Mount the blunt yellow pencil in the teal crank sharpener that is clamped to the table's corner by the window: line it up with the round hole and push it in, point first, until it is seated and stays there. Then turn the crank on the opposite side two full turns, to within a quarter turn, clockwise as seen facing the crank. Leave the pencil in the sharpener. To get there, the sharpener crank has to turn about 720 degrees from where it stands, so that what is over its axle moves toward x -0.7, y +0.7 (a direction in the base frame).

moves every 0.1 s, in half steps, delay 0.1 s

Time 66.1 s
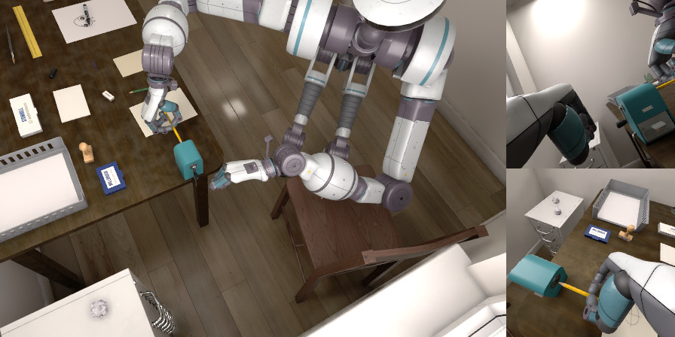C562 R458767423550586494421542455000t524544633i528565636m509555584e460734552 L496767370435573481565567535000t529446600i526440654m508446593e654791382

R507500485
R509500485
Ri500497498m500500499
Rt502503499i501496498m500500498
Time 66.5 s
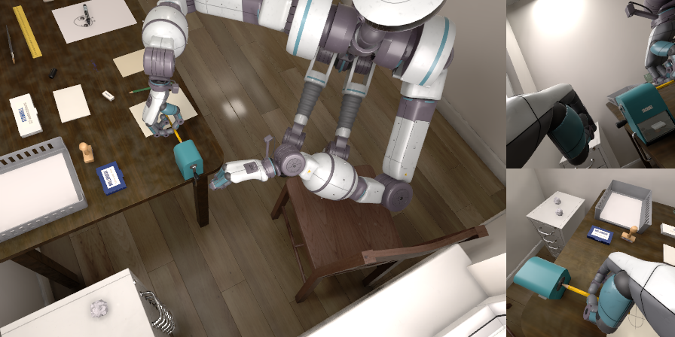C562 R459767421550586494421542455000t524544633i528565636m509555584e459732550 L496767370435573481565567535000t529446600i526440654m508446593e654791382

Ri501497498m500500497
Rt501503499
Rt500502500i500498499
R498502502m500500501e500494502
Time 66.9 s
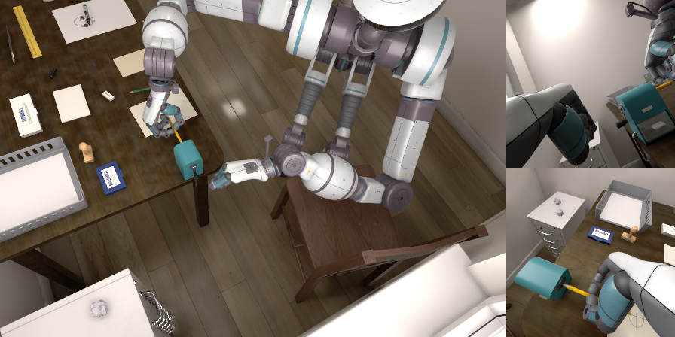C562 R459767421550586494421542455000t525544633i528565636m509555581e459732550 L496767370435573481565567535000t529446600i526440654m508446593e654791382

R497502506t501502499m500500502
R497502506504502503500
R497500504506504503500
R501500496
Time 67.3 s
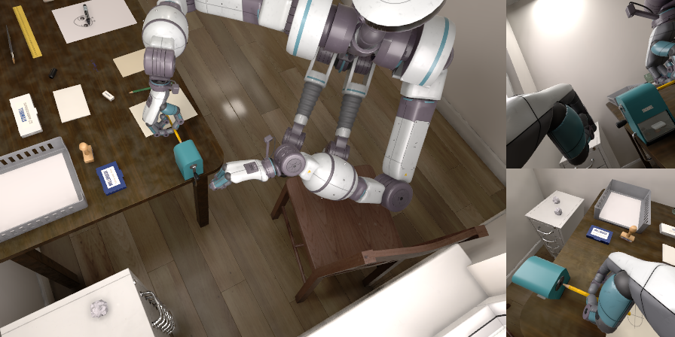C562 R459767422549587495420542457000t525544633i528565636m509555583e458731550 L496767370435573481565567535000t529446600i526440654m508446593e654791382

R506500491
R506500489
R506500487
R506500487
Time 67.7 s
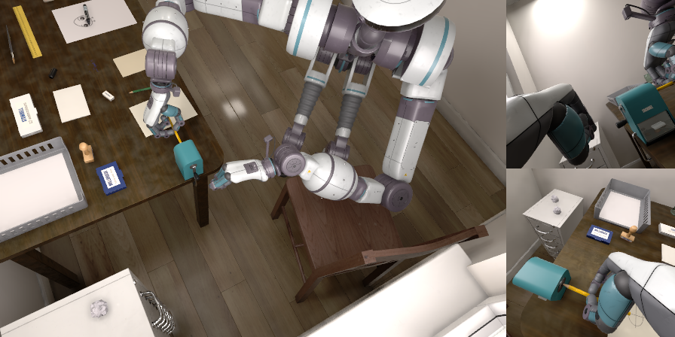C562 R460767419549587495420542457000t525544633i528565636m509555583e457729548 L496767370435573481565567535000t529446600i526440654m508446593e654791382

R508500487
hold
hold
hold
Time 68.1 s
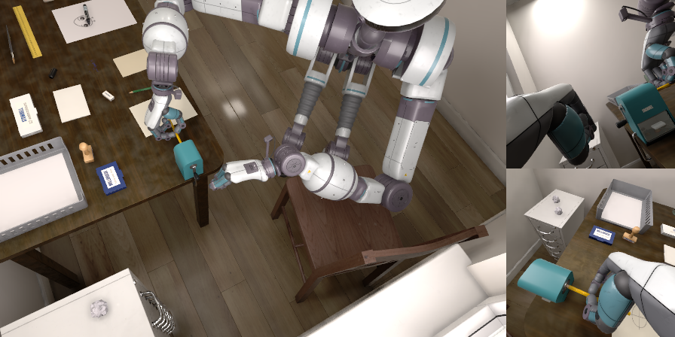C562 R461768418549587495420542457000t525544633i528565636m509555584e456728547 L496767370435573481565567535000t529446600i526440654m508446593e654791382

Rt500503499m500500502
Rt500505498i501495497m500500501
R500500498t501508496i502492495m500500499
Rm500500497
R500500498t501509496i501491495m500500497
R503500496i501490494m500501497
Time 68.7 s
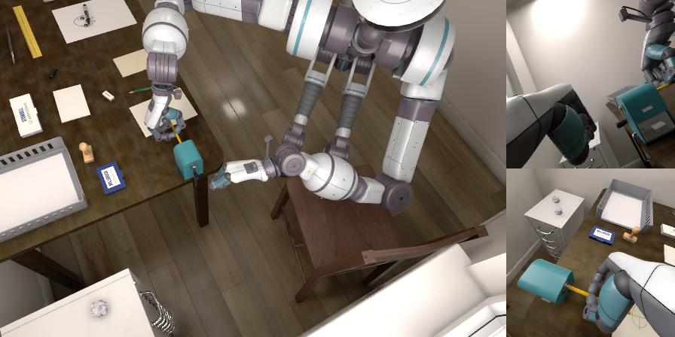C562 R461768418549587495420542457000t525545633i528565636m509555581e456728547 L496767370435573481565567535000t529446600i526440654m508446593e654791382

R503500494i502491495
R506500491t502510496i502490494
R509500485t503512495i503488493m500500499
R511500482t503514493i503486491
